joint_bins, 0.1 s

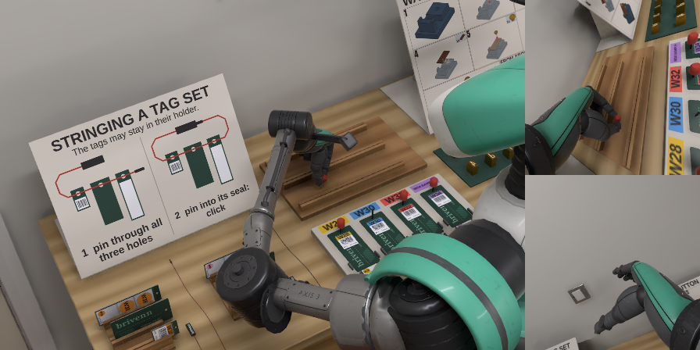R joints 95 83 -41 140 -128 75 -58, 457 -237 1324, 80 49 -34, 59 -75 31, 96, tips 15 -12 123, 21 106 124, 4 106 125, -13 107 122, -28 104 102. L joints 74 16 -69 84 71 -67 -8, 512 -89 892, -4 4 -100, -36 93 6, 3, tips 15 -34 125, 16 -58 126, 7 -45 64, -10 -42 57, -22 -42 52. Torso joints 237. Camera -266 766 1995, 54 -49 -69, -71 -70 -7

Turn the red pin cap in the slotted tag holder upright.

128 128 128 128 128 128 128 255 128 128 128 128 128 128 128 128 128 128 128 128 128 128 128 127 123 133 113 143 122 116 0 128 128 128 128 128 128 128 128 128 128 128 128 128 128 128 128
